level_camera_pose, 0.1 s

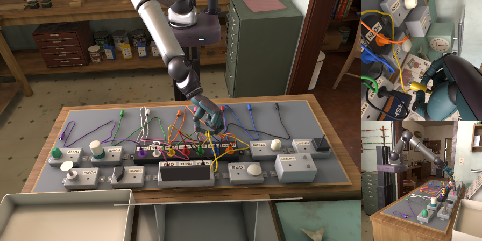R 47 639 605, -16 74 -65, 99 7 -15, 2, tips 18 34 106, 18 57 108, 7 45 63, -10 43 55, -22 42 51. Base. Camera 1708, -4 68 73, 100 6 0
R512660401484574435599507485002t500500500i500500500m500500500r500500500l500500500 B500500500

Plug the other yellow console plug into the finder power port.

R496667391497567426600499495000t502516491i504483489
